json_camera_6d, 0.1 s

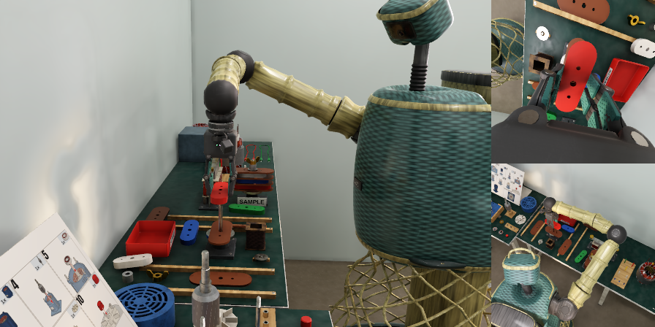R -65 60 1095, -2 96 28, -100 -3 3, 41. Base. Camera 534, 2 -96 -27
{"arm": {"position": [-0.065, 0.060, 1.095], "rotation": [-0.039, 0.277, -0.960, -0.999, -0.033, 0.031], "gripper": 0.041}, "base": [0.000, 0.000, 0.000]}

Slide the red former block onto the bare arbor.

{"arm": {"position": [-0.065, 0.064, 1.096], "rotation": [-0.039, 0.276, -0.960, -0.999, -0.033, 0.031], "gripper": 0.028}, "base": [0.000, 0.000, 0.000]}
